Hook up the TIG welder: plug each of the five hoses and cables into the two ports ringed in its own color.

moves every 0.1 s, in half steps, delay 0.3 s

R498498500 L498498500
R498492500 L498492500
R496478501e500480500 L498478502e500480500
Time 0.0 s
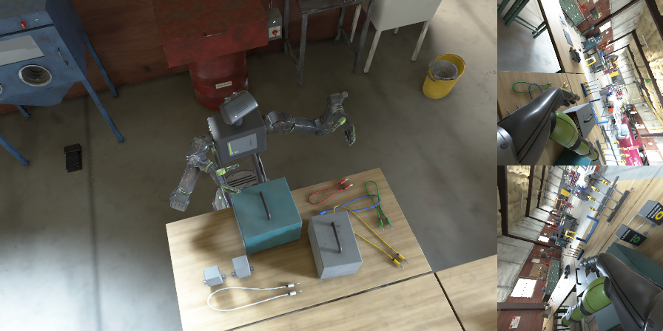C559 R461899468599487495500536407096t515488623i521606624m504606625r487607622l472604602e381959468 L591907528460496409414466539096t515512623i521394624m504394625r487393622l472396602e577976591

R496464501e498466502 L496462501e498464500
R496454501e500456502 L496452499e500454500
R498456500e500456500 L496454499e500456500
R498460500e498462502 L498460500e498462500
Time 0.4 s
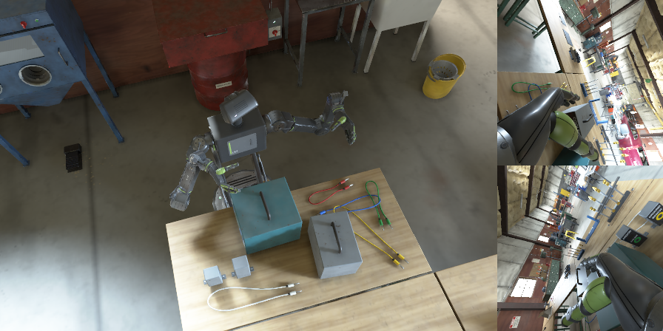C559 R461895468599487495500536407096t515488623i521606624m504606625r487607622l472604602e381957468 L591903528460496409414466539096t515512623i521394624m504394625r487393622l472396602e578974591

R496476499e497478504 L498476502e496478499
R496492501
hold
hold
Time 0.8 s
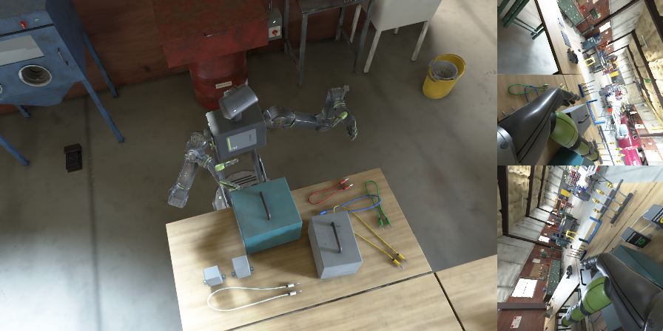C559 R461887467599487495500536407096t515488623i521606624m504606625r487607622l472604602e381948468 L591895528460496409414466539096t515512623i521394624m504394625r487393622l472396602e578965591

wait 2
Lm500501500
Li498500500m500515500r500508501l500501501
Li496500500m500547485r500538496l502520507
Li495500500m501554465r502562471l505552498
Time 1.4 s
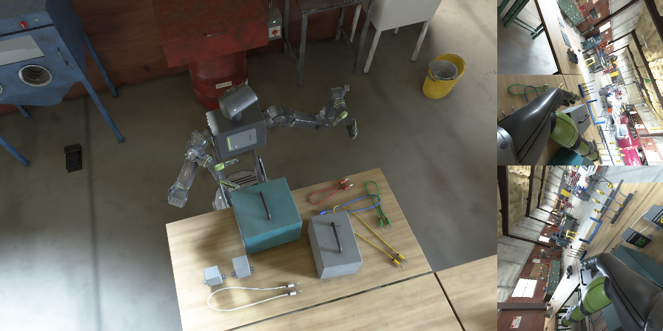C559 R461886468599487495500536407096t515488623i521606624m504606625r487607622l472604602e381947468 L591895528460496409414466539096t515512623i521394624m504394625r487393622l472396602e577964591

Lm502539454r503552451l507561471
Li498500500m502516466r503524452l505539452
Lr501504474l502512465
Ll500499484
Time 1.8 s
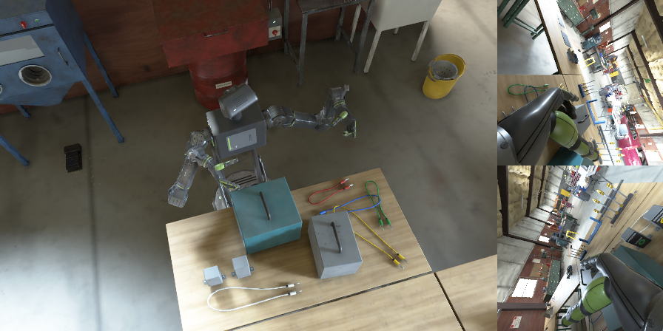C559 R461886468599487495500536407096t515488623i521606624m504606625r487607622l472604602e381947468 L591895528460496409414466539075t515512623i517395624m505448599r488449604l475437606e577964591

Ll500499496
Rm500499500 Lm500500499r500500499l500499497
Ri498500500m500485500r500492501l500499501
Ri496500500m500453485r500462496l502480507
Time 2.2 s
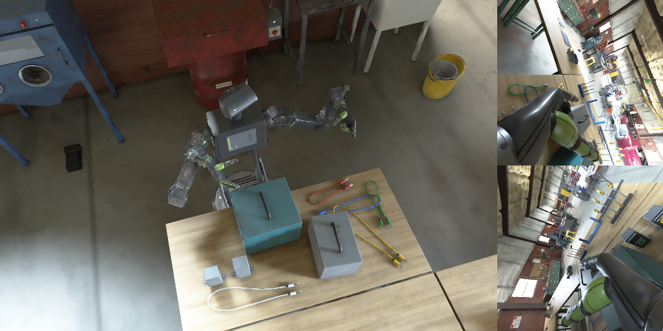C559 R461886468599487495500536407096t515488623i521606624m504606625r487607622l472604602e381947468 L591894528460496409414466539071t515512623i515395624m506457575r490460567l478461562e577964591

Ri495500500m501446465r502438471l505448498
Rm502461454r502449450l507439471
Ri498500500m502484466r503476452l505461452
Rl502488465
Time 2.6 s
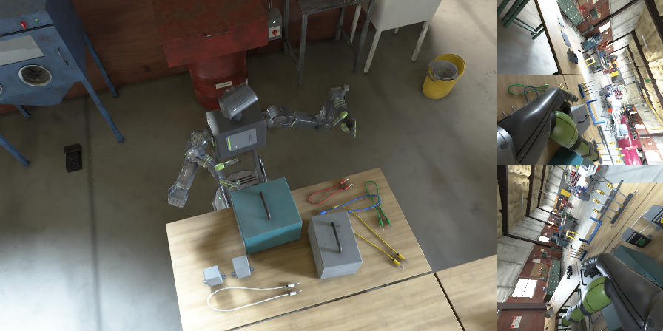C559 R461886468599487495500536407084t515488623i518605624m504570617r487578621l473590608e381947468 L591894528460496409414466539072t515512623i515394624m506456574r490460566l478461560e577964591

Rl500501484
Rr500500498l500501496
Rm500500499l500501497 L494500497503502496500t500489502i500511502
L489504492508504491500
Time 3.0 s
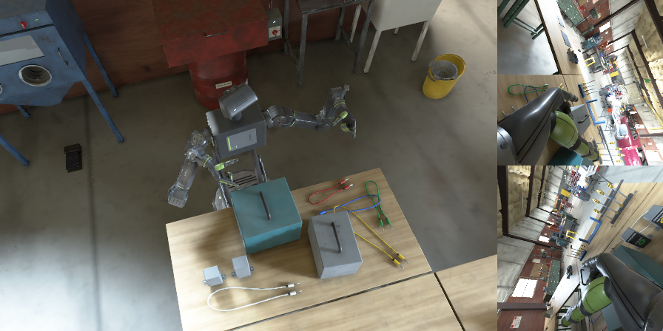C559 R461886468599487495500536407071t515488623i515605624m506544575r490540567l479538564e381947468 L591894528460496409414466539072t515512623i515394624m506456574r490460566l478461560e577964591

L481510484513508486500t500488500i500513499
L474514477518512479500t500491496i500511492
L470518474523512474500t500491491i500512486
L471520472523512474500t501488484i501511485
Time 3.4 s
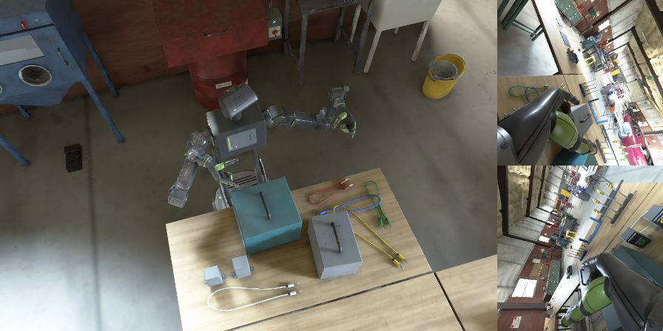C559 R461886468599487495500536407072t515488623i515606624m506544574r490540566l478539560e381947468 L590896526458501409414468540056t515502625i515405626m506456574r490460566l478461560e578963591

L469520472521514473500t501489486i501510490
L469520472520514471500t500488491i501510496
L469520472520514471500t501489496i501506499
L469520472520514471500t501495499i501505500
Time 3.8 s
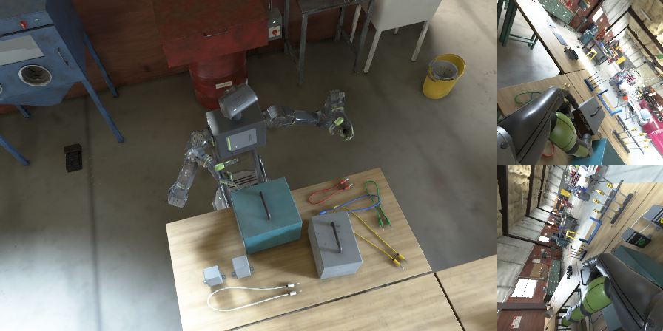C559 R461886468599487495500536407072t515488623i515606624m506544574r490540566l478539560e381947468 L584901521452524416413477543032t516487612i516423610m506456574r490460566l478461560e580959593

L469520472520514471500t500499500
L469520472518512471500
L469520472516512470500t500497500
L467520471516514468500t500497498i500504498m500500499r500500499l501500499
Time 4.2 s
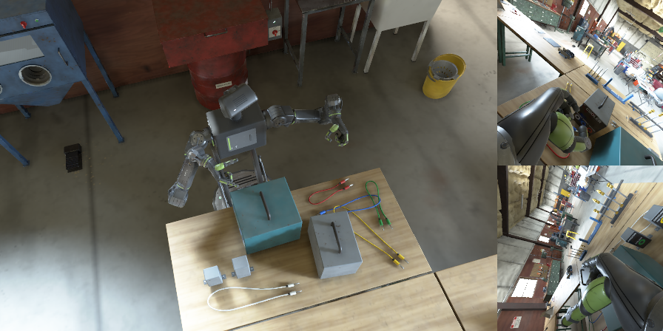C559 R461886467599487495500536407072t515488623i515606624m506544574r490540566l478539560e381947468 L578907514451547426414489550018t517477606i517431608m506456574r490460566l478461560e582953595

L467520471516514468500t501498500i499500500m499500500r500499500l501500500
L467520471514514468500m500500501
L468522474512514470500t500500501i500498501m500500501r500500501
L466522473512514470500
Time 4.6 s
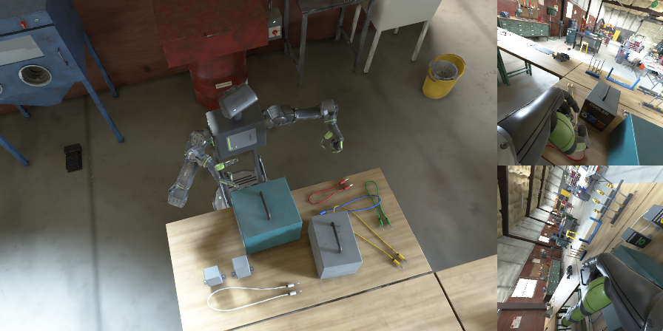C559 R461886467599487495500536407072t515488623i515606624m506544574r490540566l478539560e381947468 L572913508458567438418502558014t517474606i517434607m506456574r490460566l479461559e584946596

L467522471512512468500
L465522471512512466500
L468520476510512469500
L471516480507512475500
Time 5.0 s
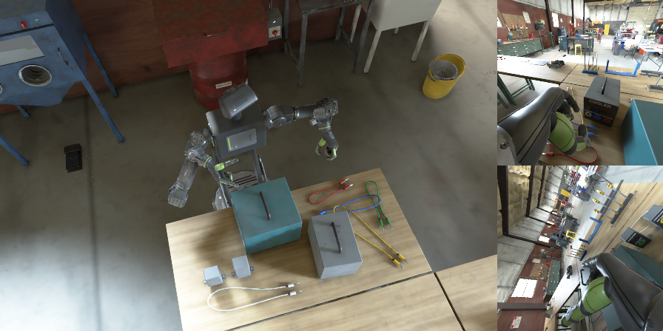C559 R461886467599487495500536407072t515488623i515606624m506544574r490540566l478539560e381947468 L566919502469581450427513566015t517474607i517432608m506457575r490460566l479461560e586936597

L477512483504510480500
L482510488503506484500
L489506494502504490500
L494500499501502496500
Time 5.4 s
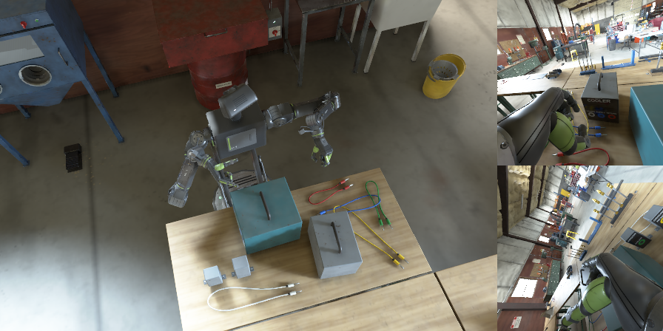C559 R461886467599487495500536407072t515488623i515606624m506544574r490540566l478539560e381947468 L561924497484589458437523574015t517474607i517432608m506457575r490460566l479461560e587922596

hold
hold
hold
hold
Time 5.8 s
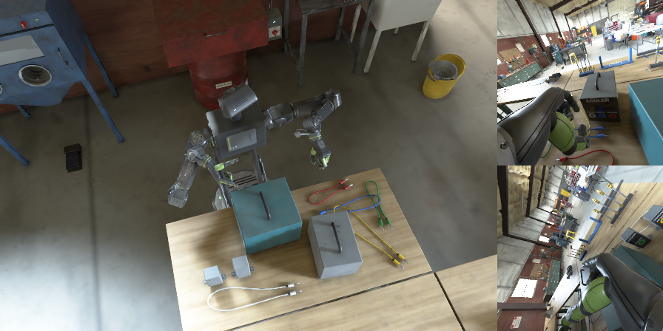C559 R461886467599487495500536407072t515488623i515606624m506544574r490540566l478539560e381947468 L559926496488591460440526576015t517474607i517432608m506457575r490460566l479461560e587917595

L495494503
hold
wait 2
B500501500
B499506500
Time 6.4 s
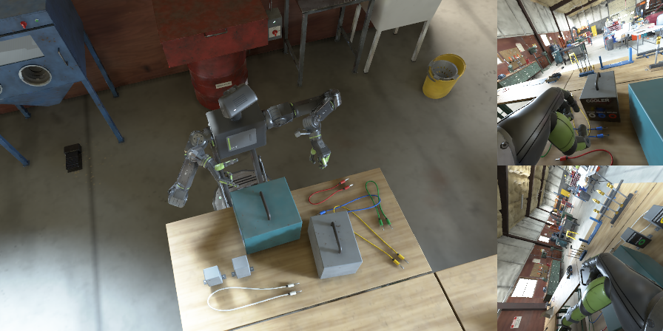C559 R461886467599487495500536407072t515488623i515606624m506544574r490540566l478539560e381947468 L559925496488591460440526576015t517474607i517432608m506457575r490460566l479461560e587917595

B498513499
L503498505 B497520498
B496526497
B494533497
B493539497
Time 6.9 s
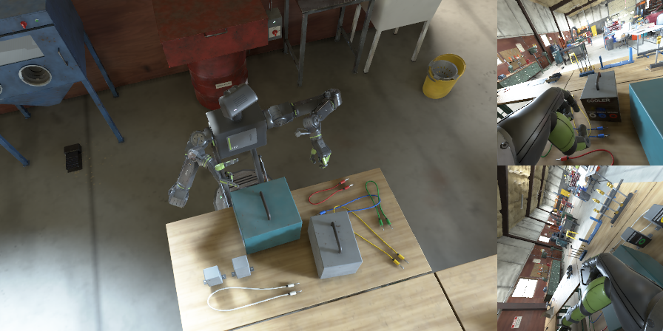C559 R462887468599487495500536407072t515488623i515606624m506544574r490540566l478539560e383947469 L560925496489591460440526576015t517474607i517432608m506457575r490460566l479461560e590917596

B493544497
B493549496
B492554495
B491557495
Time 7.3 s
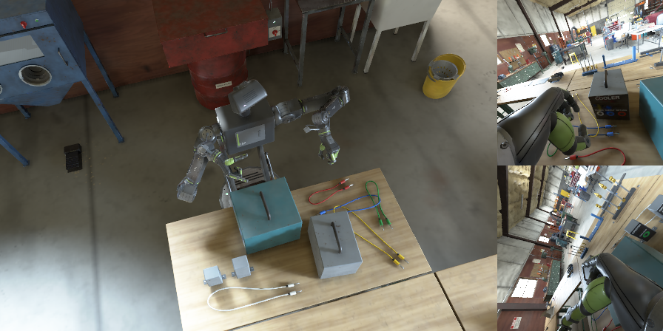C559 R474886475599487494499536407072t515488623i515606624m506544574r490540566l478539560e395947476 L573925502488591460441526576015t517474607i517432608m506457575r490460566l479461560e602917602

B491559495
B491562495
B490564494
B490564494
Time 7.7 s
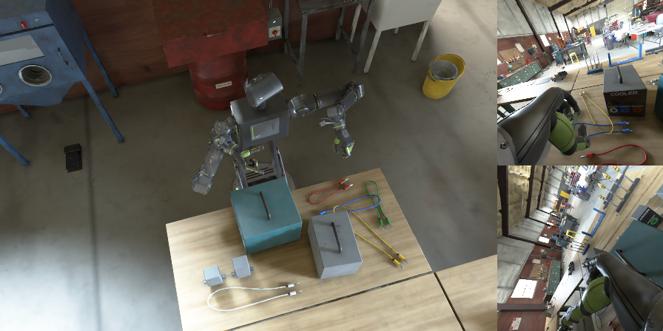C559 R493886485599487493498536407072t515488623i515606624m506544574r490540566l478539560e414947488 L592925511488591460442526577015t517474607i517432608m506457575r490460566l479461560e623916610

B490564494
B490563495
B490562495
B491558495
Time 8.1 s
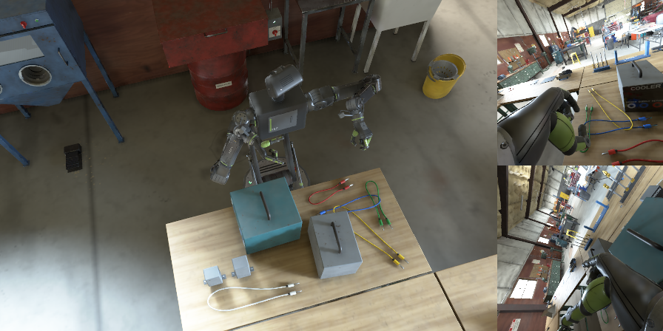C559 R517886497599487491496536407072t515488623i515606624m506544574r490540566l478539560e437947501 L616925522487591460443526578015t517474607i517432608m506457575r490460566l479461560e649917620

B491556495
B491552496
B492547496
B494542496
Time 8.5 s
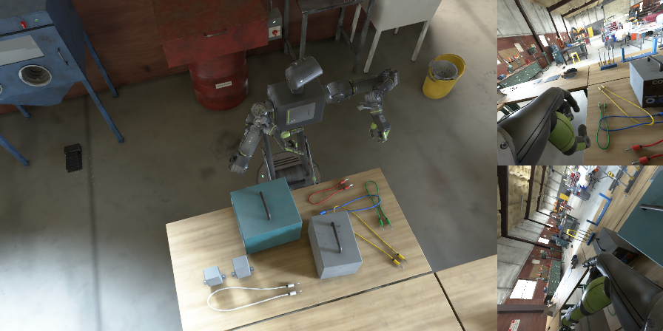C559 R541886509599487490495536407072t515488623i515606624m506544574r490540566l478539560e461947514 L640925532486591460444526579015t517474607i517432608m506457575r490460566l479461560e674917630

B495537497
B495531497
B496524498
B497517498
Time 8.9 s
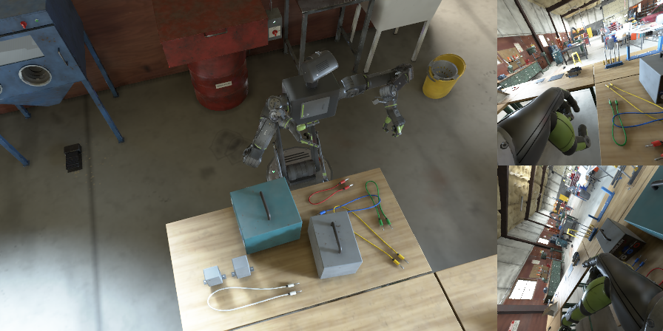C559 R559886518599487488494536407072t515488623i515606624m506544574r490540566l478539560e478947524 L659925540485591461445526579015t517474607i517432608m506457575r490460566l479461560e693916637

B498511499
hold
hold
R496502499t500501500i500499500 B500500500
